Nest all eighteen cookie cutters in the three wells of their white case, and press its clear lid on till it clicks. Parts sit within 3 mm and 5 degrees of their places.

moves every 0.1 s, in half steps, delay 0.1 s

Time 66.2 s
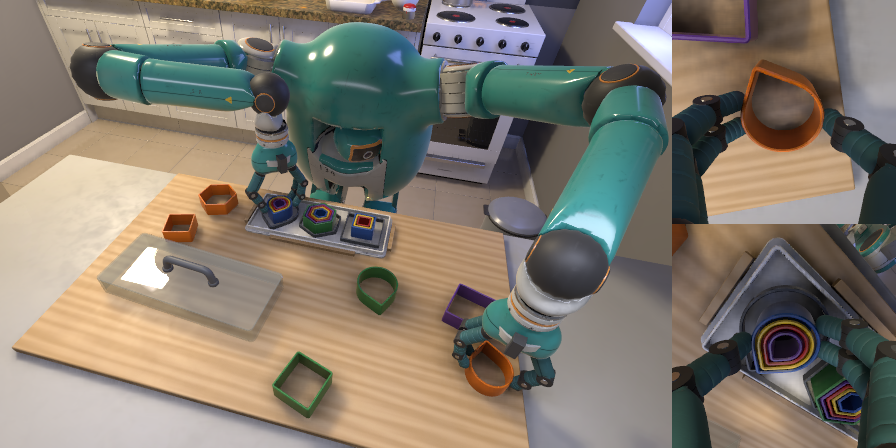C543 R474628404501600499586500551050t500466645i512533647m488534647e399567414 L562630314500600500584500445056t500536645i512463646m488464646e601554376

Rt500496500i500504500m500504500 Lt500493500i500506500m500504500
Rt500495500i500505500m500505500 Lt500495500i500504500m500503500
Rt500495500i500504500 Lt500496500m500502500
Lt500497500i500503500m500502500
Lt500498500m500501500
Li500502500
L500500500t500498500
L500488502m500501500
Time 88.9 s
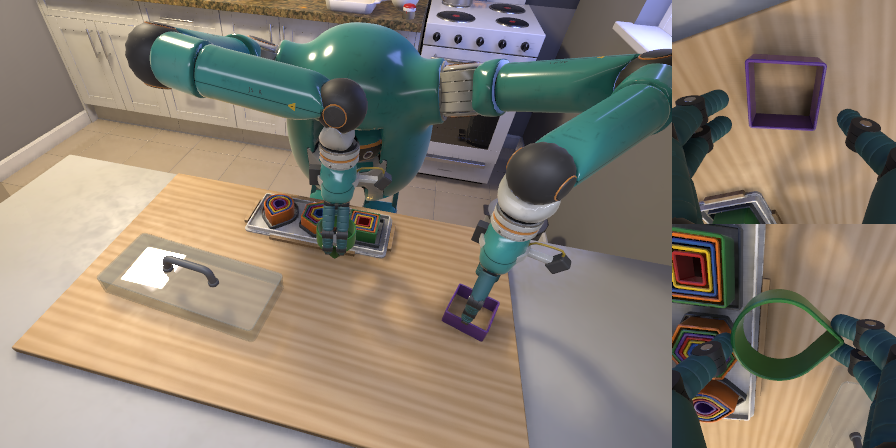C543 R502617374500600499493499400074t500453645i512544647m488544647e433553398 L561620341500600500446500416086t500552645i512449647m488449647e619552388

R414500590502514502500
R414502590502514502500i500499500
R422504583502514500500
R433508571502512500500
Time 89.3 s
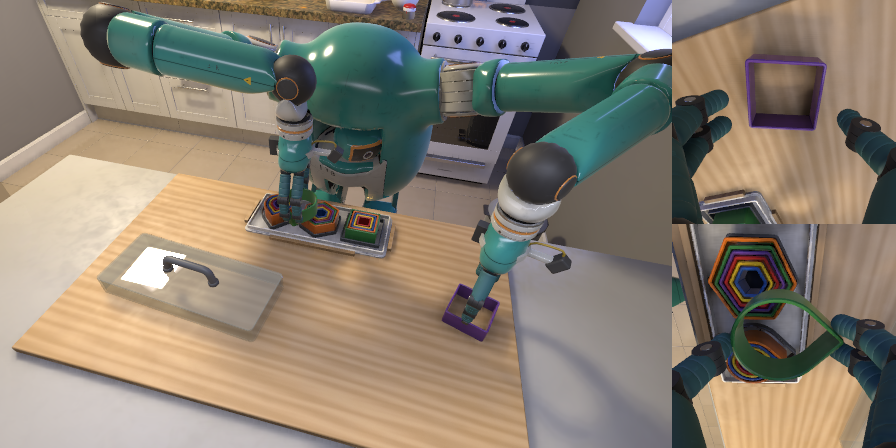C543 R483617393500600499483499401074t500452645i512545647m488544647e413550409 L561620341500600500446500416086t500552645i512449647m488449647e619552388

R454512550502508502500t500502500m500499500e456498540
R473514529e475496525
R487508511502502500500e489500512
R496504504i500498500m500498500
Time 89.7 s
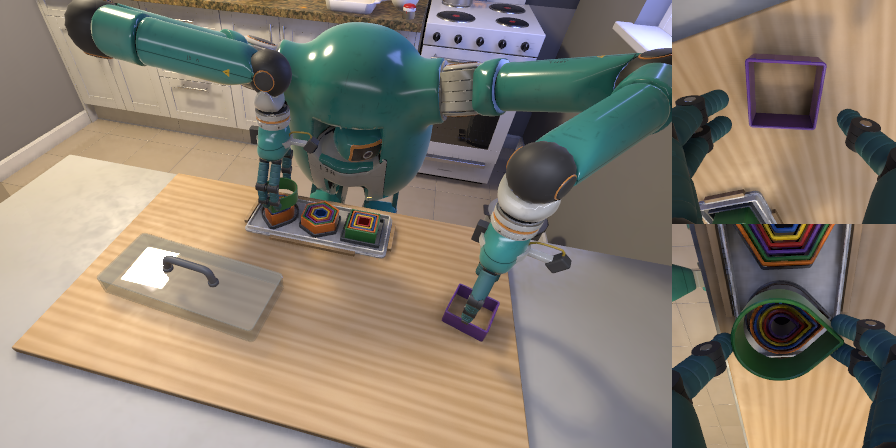C543 R474619403500600500478500402075t500452645i512545647m488544647e402550419 L561620341500600500446500416086t500552645i512449647m488449647e619552388

Rt500503500
hold
L500502500t500499500i500501500m500501500
R498504498502502502500 L500510500
R498508496 L500520500t500498500i500502500m500502500
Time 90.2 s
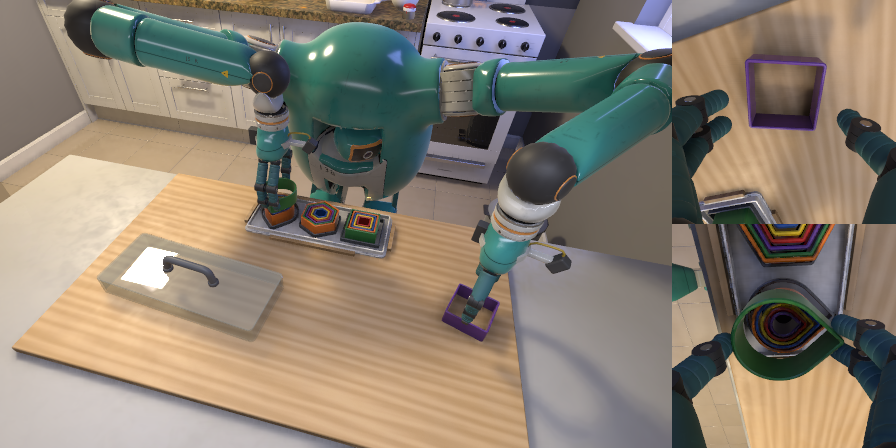C543 R474619403500600500478500403075t500452645i512545647m488544647e401550419 L561620341500600500446500416085t500552645i512449647m488449647e619552388

R498516496 L500532500t500494500i500502500m500503500
R500522498 L500538500t500497500i500502500
R500530500 L500534500t500497500i500504500m500504500
R500536500 L502526500i500504500m500504500
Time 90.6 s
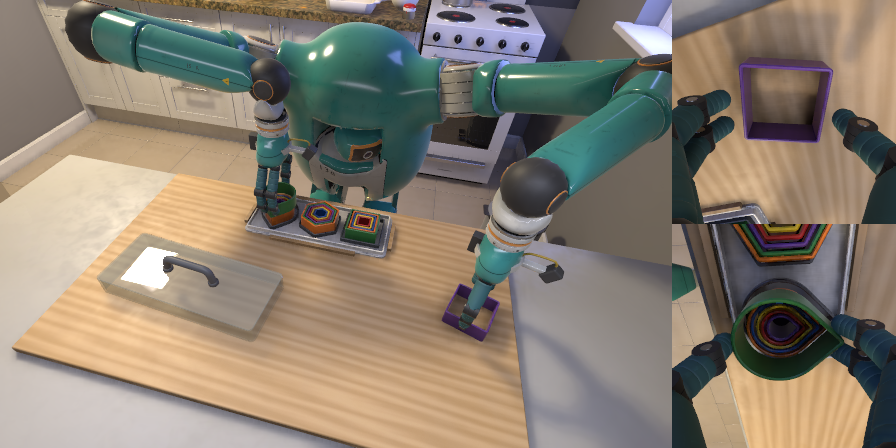C543 R474622403499600501477501403075t500452645i512545647m488544647e402552418 L561626341500600500445500416079t500547645i512451647m488452647e619554387

R500530500 L502514500t500498500i500504500m500504500
R500522500t500502500 L500506500t500498500i500504500m500504500
R500512500t500501500i500499500m500499500 Lt500497500i500504500
Rt500499500i500501500m500501500 Lt500499500i500501500
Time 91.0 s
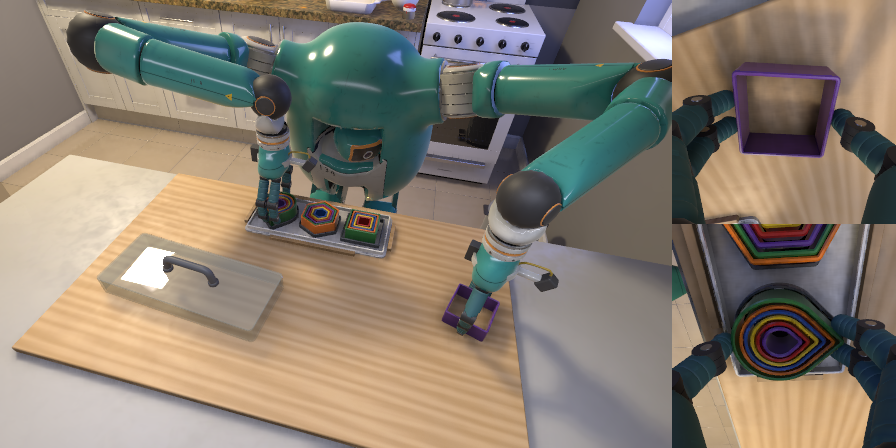C543 R474629403499600501477501403075t500452645i512545647m488544647e402555416 L562630341500600500446500416073t500546645i512455647m488456647e619555386

Rt500498500i500502500m500502500 Lt500490499i500508499m500509499
Rt500496500i500504500m500504500 Lt500482498i500515498m500515498
Rt500495500i500505500m500505500 Lt500481497i500515498m500516498
Ri500505500m500506500 Lt500487499i500510499m500510499
Rt500498500i500504500 Lt500491500i500506500m500507500
